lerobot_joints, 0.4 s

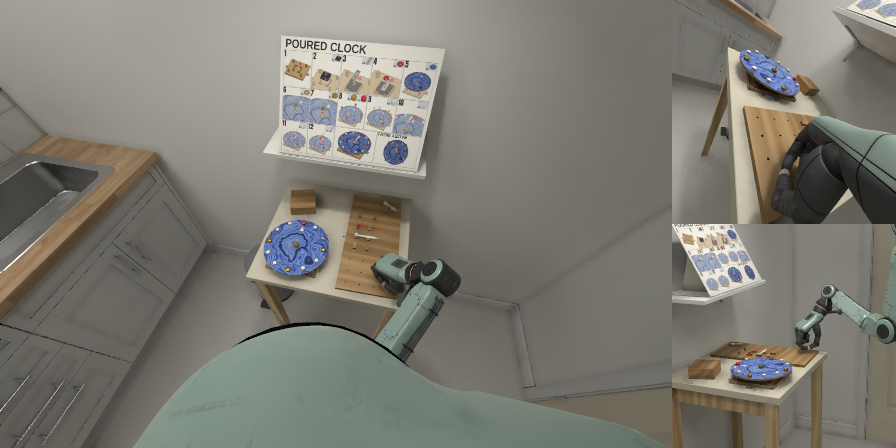R joints 58 4 108 37 -100 -66, 398 -279 25, 0 0 -100, 95 32 0, 0, tips 22 42 128, 24 69 131, 8 53 82, -13 49 74. Torso joints 710. Base. Head -17 53. Camera 101 -22 822, 58 -18 -80, -30 -96 0
{"j1.pos": 58.2, "j2.pos": 4.0, "j3.pos": 108.2, "j4.pos": 36.6, "j5.pos": -100.2, "j6.pos": -66.1, "grip.pos": 0, "thumb_x.pos": 22.2, "thumb_y.pos": 41.5, "thumb_z.pos": 128.2, "index_x.pos": 24.5, "index_y.pos": 68.9, "index_z.pos": 130.5, "middle_x.pos": 8.1, "middle_y.pos": 53.0, "middle_z.pos": 82.4, "ring_x.pos": -13.4, "ring_y.pos": 48.6, "ring_z.pos": 73.6, "t1.pos": 709.5, "forward.pos": 0.0, "left.pos": 0.0, "turn_left.pos": 0.0, "pan.pos": -17.2, "tilt.pos": 52.7}

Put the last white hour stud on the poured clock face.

{"j1.pos": 45.1, "j2.pos": 7.6, "j3.pos": 108.3, "j4.pos": 34.0, "j5.pos": -98.4, "j6.pos": -57.1, "grip.pos": 0, "thumb_x.pos": 22.3, "thumb_y.pos": 43.6, "thumb_z.pos": 128.0, "index_x.pos": 24.9, "index_y.pos": 66.8, "index_z.pos": 129.5, "middle_x.pos": 8.0, "middle_y.pos": 52.9, "middle_z.pos": 81.3, "ring_x.pos": -13.4, "ring_y.pos": 49.6, "ring_z.pos": 72.2, "t1.pos": 709.5, "forward.pos": 0.0, "left.pos": 0.0, "turn_left.pos": 0.0, "pan.pos": -17.1, "tilt.pos": 52.7}
